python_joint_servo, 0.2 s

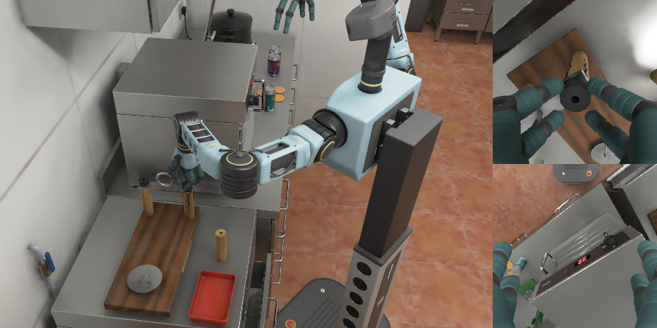R joints 157 4 -111 57 -25 115 146, 349 -14 594, 0 0 -100, 0 100 0, 112, tips 19 -66 131, 19 66 131, -19 66 131, -19 -66 131. L joints 10 98 -15 116 -88 80 -154, 395 425 192, 6 4 -100, -100 -4 -6, 20, tips 18 18 131, 19 -18 131, -19 -18 131, -19 18 131. Torso joints 865. Base. Camera -480 1130 1178, 51 -58 -64, -74 -67 1
right.servo_j([2.742, 0.062, -1.945, 0.995, -0.437, 2.010, 2.540])
right.gripper.move(0.112)
right.move_thumb(0.019, -0.066, 0.131)
right.move_index(0.019, 0.066, 0.131)
right.move_middle(-0.019, 0.066, 0.131)
right.move_ring(-0.019, -0.066, 0.131)
left.servo_j([0.177, 1.718, -0.259, 2.018, -1.538, 1.398, -2.684])
left.gripper.move(0.020)
left.move_thumb(0.018, 0.018, 0.131)
left.move_index(0.019, -0.018, 0.131)
left.move_middle(-0.019, -0.018, 0.131)
left.move_ring(-0.019, 0.018, 0.131)
torso.move(0.865)
base.move(0.000, 0.000, 0.000)

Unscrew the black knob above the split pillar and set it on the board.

left.servo_j([0.165, 1.702, -0.267, 2.015, -1.556, 1.385, -2.886])
left.gripper.move(0.021)
left.move_thumb(0.018, 0.019, 0.131)
